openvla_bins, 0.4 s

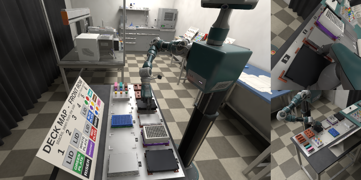R 86 98 908, -6 83 55, 10 55 -83, 87, tips 14 -4 124, 24 99 125, 7 97 125, -10 43 56, -22 42 51. Base. Camera 613, 5 -83 -55

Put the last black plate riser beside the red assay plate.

129 134 132 128 130 129 191 129 128 128 128 128 128 128 128 128 128 128 128 128 128 128 128 128 128
